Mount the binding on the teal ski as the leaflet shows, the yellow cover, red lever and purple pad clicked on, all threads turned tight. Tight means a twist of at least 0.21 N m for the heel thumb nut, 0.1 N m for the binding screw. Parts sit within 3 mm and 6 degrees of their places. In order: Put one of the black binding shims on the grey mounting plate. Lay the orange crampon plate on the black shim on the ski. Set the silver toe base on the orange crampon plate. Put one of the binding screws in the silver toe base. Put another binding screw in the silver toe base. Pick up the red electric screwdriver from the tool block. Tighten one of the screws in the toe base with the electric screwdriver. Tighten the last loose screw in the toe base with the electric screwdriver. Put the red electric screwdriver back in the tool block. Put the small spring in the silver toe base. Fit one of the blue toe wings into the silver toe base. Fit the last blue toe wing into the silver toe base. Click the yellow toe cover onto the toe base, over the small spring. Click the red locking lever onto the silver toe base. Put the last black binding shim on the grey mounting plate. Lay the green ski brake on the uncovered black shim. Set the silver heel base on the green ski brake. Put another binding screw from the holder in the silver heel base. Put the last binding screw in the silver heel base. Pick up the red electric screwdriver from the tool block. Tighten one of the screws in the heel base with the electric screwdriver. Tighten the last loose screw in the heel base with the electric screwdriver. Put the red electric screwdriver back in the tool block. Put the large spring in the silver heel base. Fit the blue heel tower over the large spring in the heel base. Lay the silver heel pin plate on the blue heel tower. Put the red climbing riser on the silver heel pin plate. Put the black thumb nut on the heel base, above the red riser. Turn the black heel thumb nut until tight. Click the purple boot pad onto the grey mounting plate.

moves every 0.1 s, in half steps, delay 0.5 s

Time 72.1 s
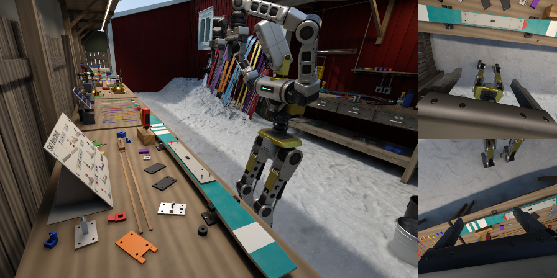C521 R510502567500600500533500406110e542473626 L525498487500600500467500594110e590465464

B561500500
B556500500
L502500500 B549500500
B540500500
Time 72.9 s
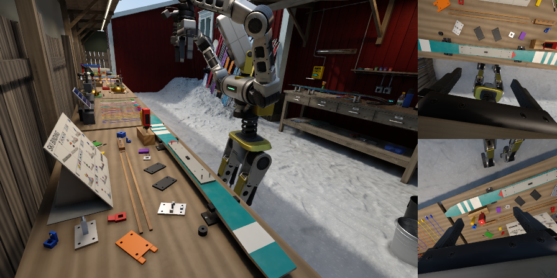C521 R457502549500600500533500406110e490473607 L473498469500600500467500594110e538465445

B499500481
B499500464
R499500504 L496500502 B500500450
B501500439
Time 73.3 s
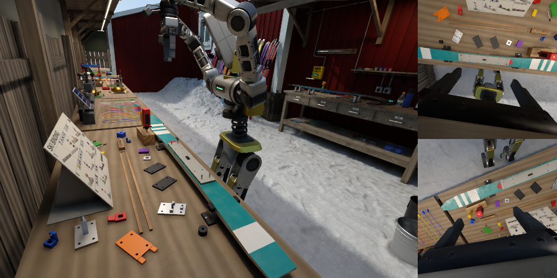C521 R443502544500600500533500406110e476473602 L458498464500600500467500594110e524465440

L500500502 B501500432
L500500502 B500500430
B500500434
B500500441
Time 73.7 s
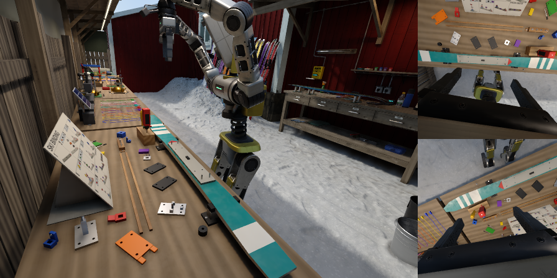C521 R445502551500600500526500404110e484474608 L455498470500600500474500596110e517465443

B500500453
B500500468
R500500498 L502500498 B500500485
R498500496 L501500496
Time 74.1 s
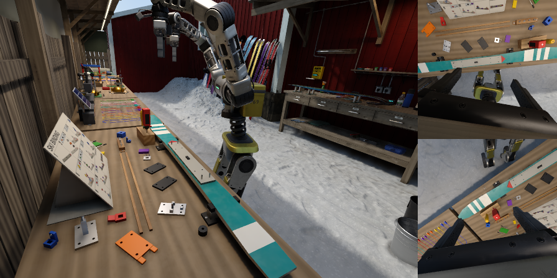C521 R453502570500600500507500400110e503474618 L446498489500600500493500600110e501465450

L499500496
hold
hold
hold
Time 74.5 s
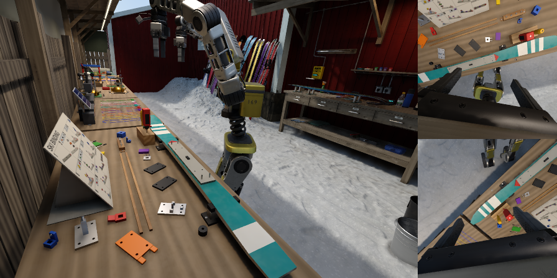C521 R460502580500600500495500400110e512474622 L443498500500600500505500600110e494465454

hold
L501508494500496500500
L504520485500488500500e499506476
L507540475500478500500e496514452
